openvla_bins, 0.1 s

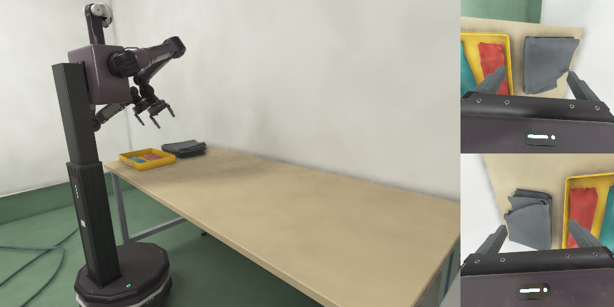R -398 -202 1703, 42 76 51, -65 64 -42, 110. L -552 -238 1885, 41 76 50, 65 -63 42, 110. Base. Camera 455, -5 -97 -24

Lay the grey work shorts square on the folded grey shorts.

done
